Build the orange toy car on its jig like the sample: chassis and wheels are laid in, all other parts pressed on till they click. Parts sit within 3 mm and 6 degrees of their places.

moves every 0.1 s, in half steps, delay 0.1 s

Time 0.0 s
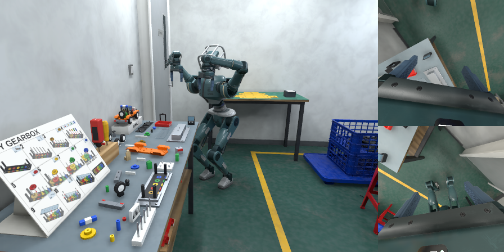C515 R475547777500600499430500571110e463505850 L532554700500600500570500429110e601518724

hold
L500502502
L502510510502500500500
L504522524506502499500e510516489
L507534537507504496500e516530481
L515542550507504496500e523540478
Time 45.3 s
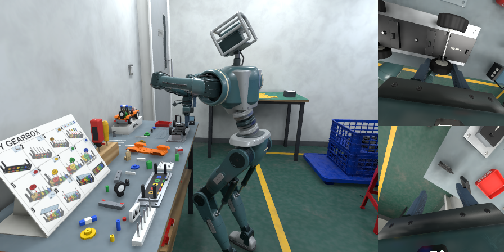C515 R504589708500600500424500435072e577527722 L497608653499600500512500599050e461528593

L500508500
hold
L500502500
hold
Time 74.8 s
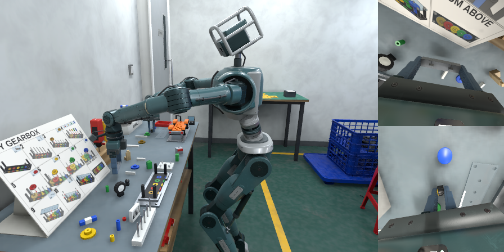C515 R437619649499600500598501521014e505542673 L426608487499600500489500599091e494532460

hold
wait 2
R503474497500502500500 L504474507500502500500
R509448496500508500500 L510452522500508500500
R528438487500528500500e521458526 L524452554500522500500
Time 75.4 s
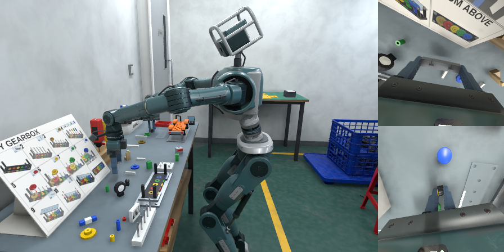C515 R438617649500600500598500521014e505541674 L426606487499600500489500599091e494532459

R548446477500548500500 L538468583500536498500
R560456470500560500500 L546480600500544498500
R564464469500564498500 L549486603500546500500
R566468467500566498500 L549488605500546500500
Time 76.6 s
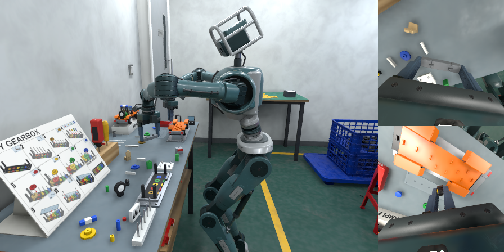C515 R474594631499600500552501414014e521527688 L453594546499600499570501571091e482523479

R562484468500564500500 L547490602500544500500
R560486470498562500500 L546490598500542500500
R555492474498556500500 L542492591502538500500
R537508482500538500500 L530504562502528500500
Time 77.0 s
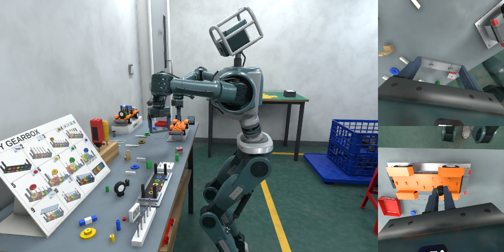C515 R485591625499600500513500401014e523526690 L462592565500600499588501548091e476522496

R520522489500520500500e495502497 L517516535500516500500
R507520494500508498500 L505516513
hold
L500500500
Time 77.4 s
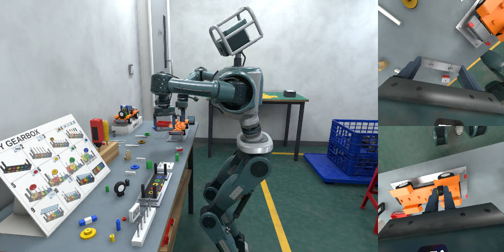C515 R492593622499600500489500401014e522526689 L468593577500600499595501532091e475524504

hold
hold
B500497500
B500493500
B500488500
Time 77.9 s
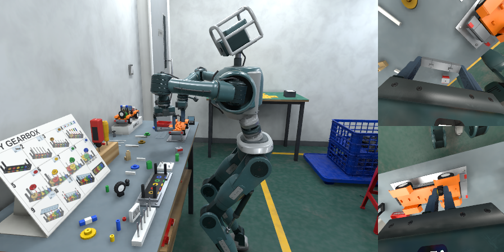C515 R492593622499600500489500401014e522526690 L468593577500600500595501532091e475524504

R500502502 B500483500
B500478500
B500474500
B500471501
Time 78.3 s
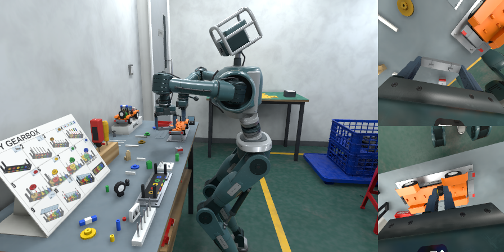C515 R493593628499600500489500401014e523526696 L468593584499600500595501533091e476524511

B499468501
B499466501
B500463500
B500462500
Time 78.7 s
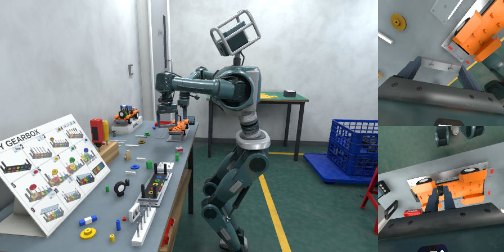C515 R495593641499600500489500401014e525526709 L470593597499600500594501533091e478524524

B500461500
B499462501
B500463501
B500465501
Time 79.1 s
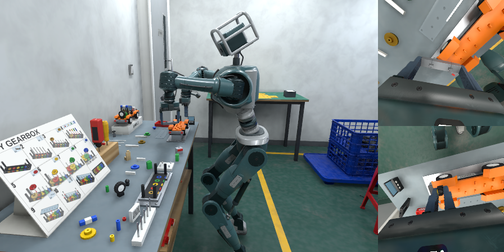C515 R497594658499600500489500401014e527526726 L472593613499600500594501533091e480524540

B500467500
B499469500
B499472500
B500477501
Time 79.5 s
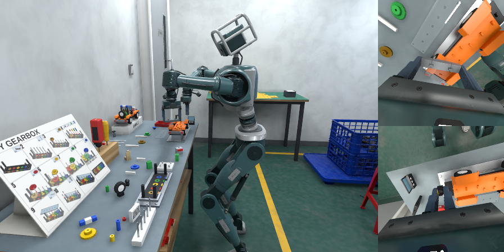C515 R498594672499600500489500401014e528526740 L474593627499600500594501533091e482524554

B500482500
B500486500
B500490500
hold
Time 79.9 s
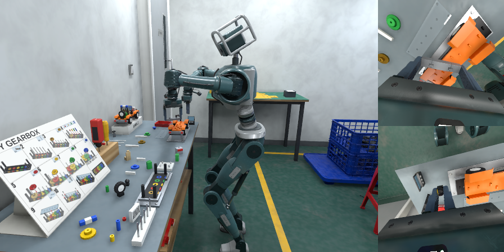C515 R499594680499600500489500401014e529526748 L475593635499600500594501533091e483524562

hold
hold
hold
hold
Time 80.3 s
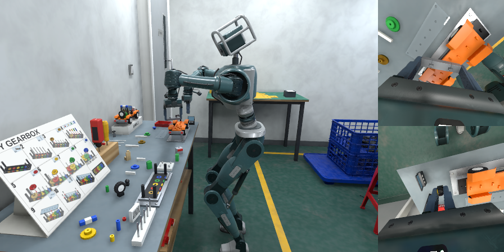C515 R499593681499600500489500401014e529526749 L475593636499600500594501533091e483524563

hold
hold
R503476512 L501480506500502500500
R507456529 L506462517500508500500
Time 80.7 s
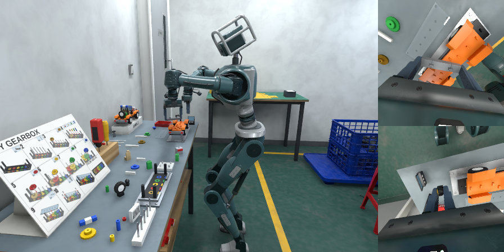C515 R499593681500600500489500401014e529526749 L475593636500600500594501533091e483524563

R516464562 L520470545500520500500
R525488591 L533494572500532500500
R528504609 L537512590500538500500
R529508612 L538518592500540500500
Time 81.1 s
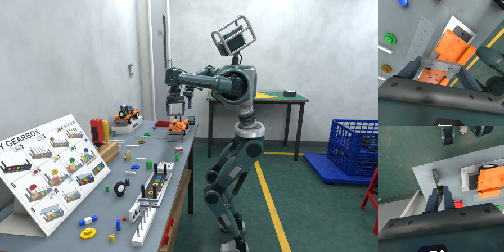C515 R502587693499600499489499401014e543526756 L479588645500600500598500520091e483522571

R530510610 L535520582502538501500
R530510610 L533522572502534501500
R527510607 L523524550502522500500
R525510597 L510524524500510500500
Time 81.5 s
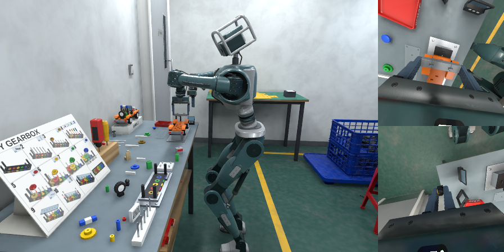C515 R509589719499600499489499401014e569532762 L487593664499600500600501490091e484526589

R518518570 L501518506
R509522537
R503516514
R501506504
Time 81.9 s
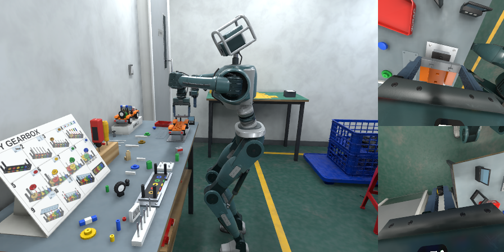C515 R512593732499600500489499401014e581534762 L488596666499600500599501488091e485528592

hold
hold
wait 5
L500512500498500499500
L502524501
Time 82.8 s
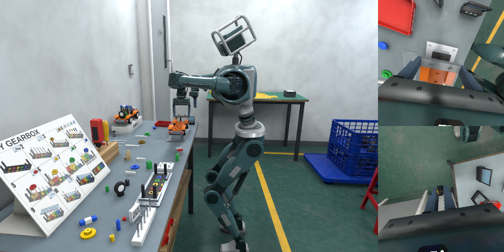C515 R513593732499600500489500401014e582534762 L488596666499600500599501488091e485528592

L502534501498500499500
L500536500498500500500
L500532500
L500522500
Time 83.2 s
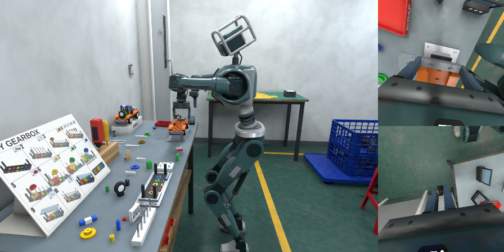C515 R512593732499600500489500401014e582534762 L488603666500600498599500488091e485531594

L500514500
L500510500
L500508500
L500506500
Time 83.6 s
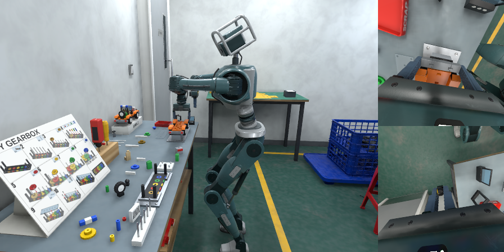C515 R512593732499600500489500401014e582534762 L488606666500600498599500488091e485533594

L500506500
L500506500
hold
R498502500
hold
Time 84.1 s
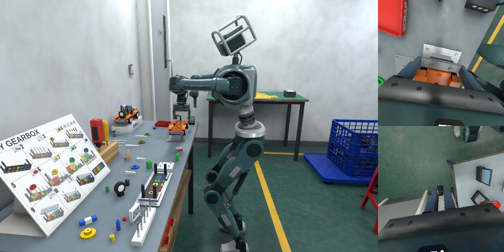C515 R513593732499600500489500401014e582534762 L488607666500600498599500488091e485534594

hold
L500512500
L500518500
L500526500
L500534500
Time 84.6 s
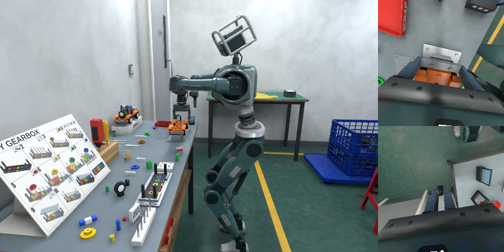C515 R512593732499600500489500401014e582534762 L488607666499600498599500488091e485534594

hold
hold
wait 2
L502520500
L502508500
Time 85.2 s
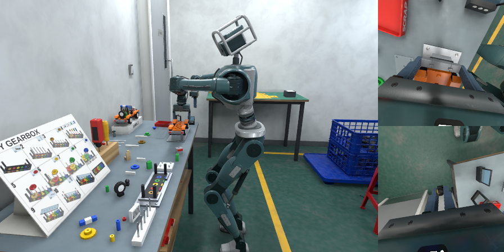C515 R513593732499600500489500401014e582534762 L488607666499600498599501488091e485534594

L502504500
hold
hold
hold
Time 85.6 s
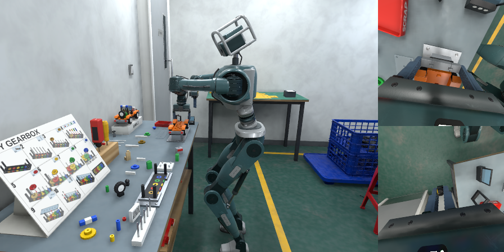C515 R512593732499600500489500401014e582535762 L488607666499600499599500488091e485534594

L500504500498500500510
L500504500498500500506
hold
L502500500500500498500
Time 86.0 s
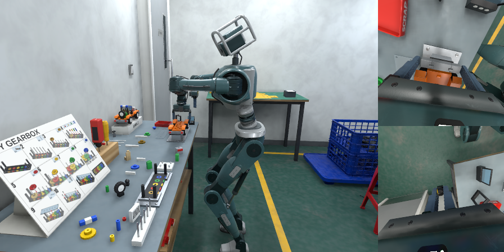C515 R512593732499600500489500401014e582534762 L488608666499600498599501488097e485534594

R500496498 L502496500
R498478492 L500470500
R495462479 L498438499
R485468448 L498412492
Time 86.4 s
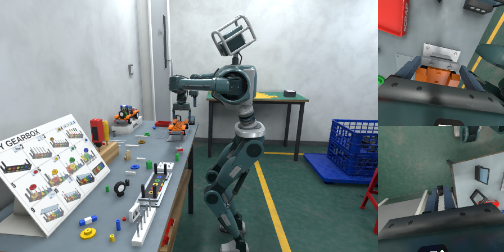C515 R512590731499600500489500401014e581534762 L488603666500600498599500488097e485533594

R475486418 L499406482500500500460
R471502402e405478499 L498438445500500500460e496470483
R470510398 L497478408500500500460e486476411
R468510399e390474483 L497504383502500500460e487484386
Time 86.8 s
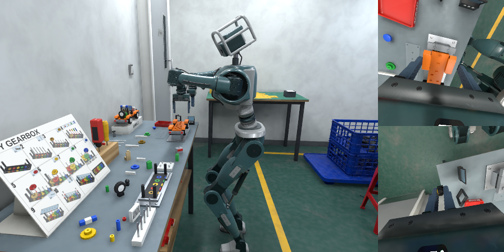C515 R507588714500600500489500401014e568531762 L488588658499600497599500488083e484524588

R469512396 L497508381502500500460
R472512398 L499512385500500498463
R470510400 L500508386
R470512400 L499510385
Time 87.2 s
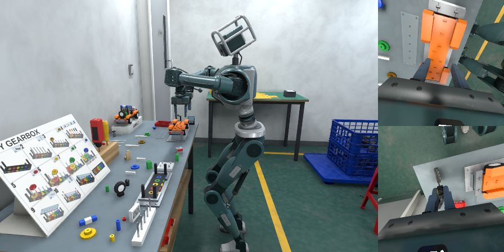C515 R501590692500600500489500401014e544527757 L487590634500600499599500488047e483522563

R470512400 L498510385500500500500
R471510404e408492431 L498510387
R474512414 L498512387500498500500
R481518443 L498512387
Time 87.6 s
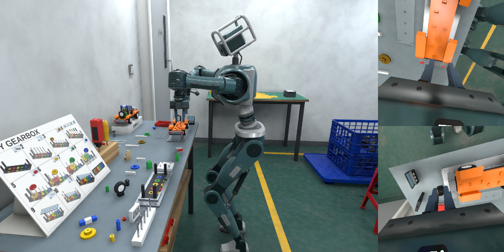C515 R495593672500600500489500401014e522526743 L487592609500600500599500488032e490523539

R490524469 L498514385e572508395
R497516488 L498516387e579510406
L498518387500500500500e590516407
R500500500 L498518387
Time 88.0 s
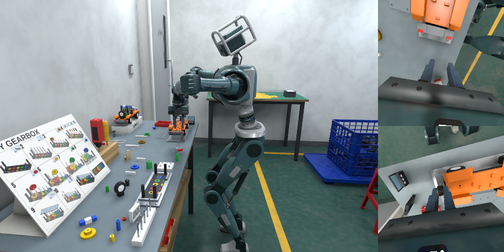C515 R493596665500600500489500401014e515527736 L487595585500600500599500489032e504525517

L498520387
L498522387
L498520385
L498520385500500502500
